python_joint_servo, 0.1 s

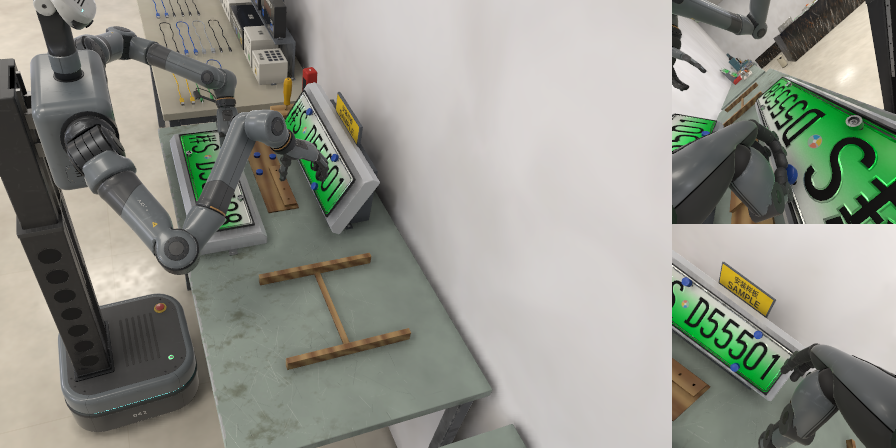R joints 25 56 -11 126 50 -90 44, 557 -251 268, 1 9 -100, 100 1 1, 80, tips 17 -2 124, 28 95 125, 6 95 125, -17 95 121. L joints 29 69 -42 118 101 -62 -55, 447 161 72, 0 -4 -100, 10 99 -4, 0, tips 18 -39 103, 25 -53 105, 6 -44 69, -13 -41 61. Torso joints 720. Base. Camera 129 -1348 1209, 33 65 -69, 92 -37 9
right.servo_j([0.444, 0.981, -0.184, 2.197, 0.870, -1.567, 0.767])
right.gripper.move(0.080)
right.move_thumb(0.017, -0.002, 0.124)
right.move_index(0.028, 0.095, 0.125)
right.move_middle(0.006, 0.095, 0.125)
right.move_ring(-0.017, 0.095, 0.121)
left.servo_j([0.511, 1.203, -0.724, 2.065, 1.767, -1.081, -0.966])
left.gripper.move(0.000)
left.move_thumb(0.018, -0.039, 0.103)
left.move_index(0.025, -0.053, 0.105)
left.move_middle(0.006, -0.044, 0.069)
left.move_ring(-0.013, -0.041, 0.061)
torso.move(0.720)
base.move(0.000, 0.000, 0.000)

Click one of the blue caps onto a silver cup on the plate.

right.servo_j([0.460, 0.977, -0.196, 2.183, 0.870, -1.568, 0.767])
right.move_ring(-0.016, 0.095, 0.121)
left.servo_j([0.501, 1.185, -0.742, 2.035, 1.760, -1.077, -0.992])
left.move_thumb(0.019, -0.042, 0.105)
left.move_index(0.025, -0.050, 0.105)
left.move_middle(0.006, -0.044, 0.066)
left.move_ring(-0.013, -0.041, 0.058)
torso.move(0.719)
